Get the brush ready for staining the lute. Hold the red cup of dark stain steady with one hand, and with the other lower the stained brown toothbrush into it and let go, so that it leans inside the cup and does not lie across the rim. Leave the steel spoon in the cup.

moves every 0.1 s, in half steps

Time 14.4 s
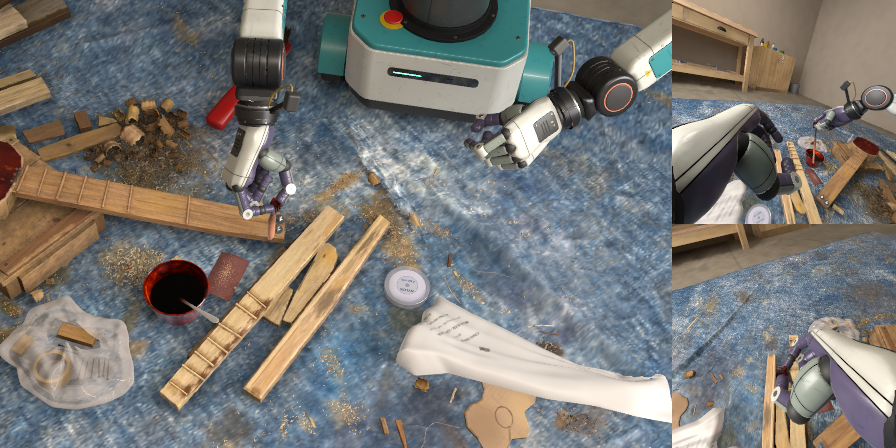C555 R497820481557574465424530442000t518537604i521556603m507533570r492529564l483531557e493771594 L565806504417553517533523591010t518473604i518432605m507463587r491469578l482468570e673746553

R547494498491522474500e544506512 L500538473502466494500
R549494497491522474500e532502512 L499538470502464494500
R549492497492522472500e527500513 L498538472501462496500
R549492499492522472500e529500514 L498540474501462496500
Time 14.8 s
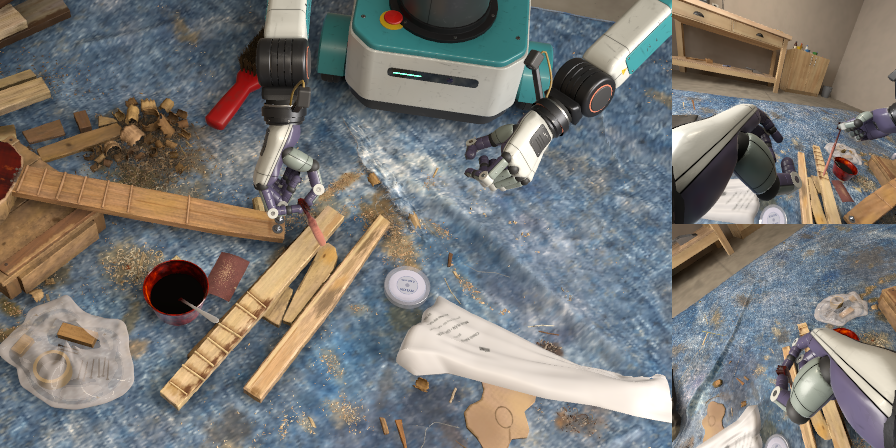C555 R507818479563559450423543453000t519537604i521556603m507533570r492529564l483531557e501772597 L565814497417556495508521597010t518473604i518432605m507463587r491469578l482468570e661757571

R550494501492522472500e531498516 L498538474502464494500
R549494503492522472500e534498517 L495538477500464494500
R550492501492522472500e537498514 L490536478499464496500
R549494499491522474500e540498513 L484536478501470496500
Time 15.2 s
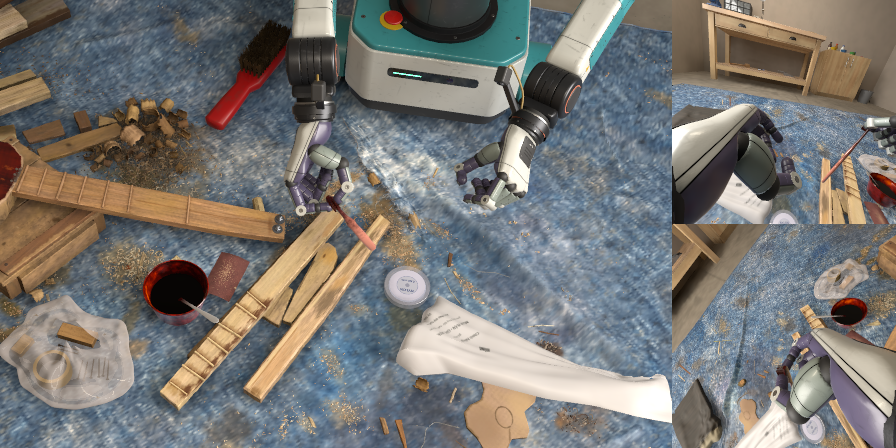C555 R518816479564542436426556463000t519537604i521556603m507533570r492529564l483531557e509771600 L563823491423559474483520596010t518473604i518432605m507463587r491469578l482468570e639765587

R549494499491522474500e543496512 L480534479501480496500
R546494502493520475500e539496510 L475532479501488498500
R538494500494516479500e529496507 L471530480
R521498498497508489500e516498503 L469528484
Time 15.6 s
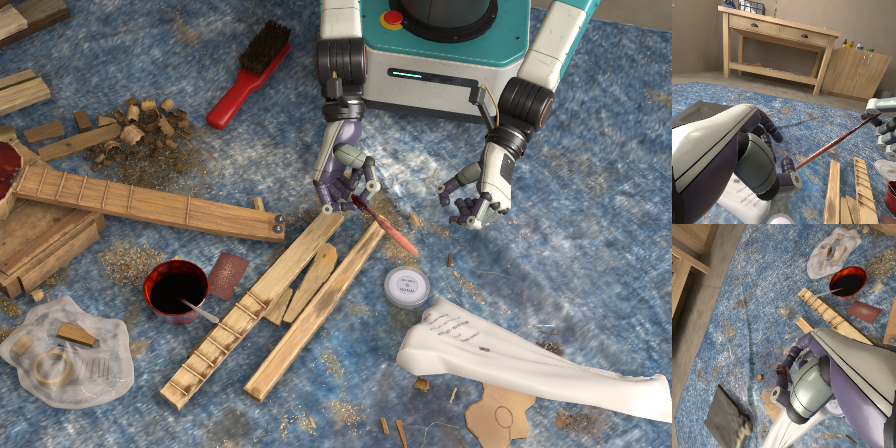C555 R528815478561528426432567470000t519537604i521556603m507533570r492529564l483531557e517771602 L558830486426560469476520595010t518473604i518432605m507463587r491469578l482468570e623770587

R506498500e504500501 L474520490
Re499500502 L485510495
hold
L500500500
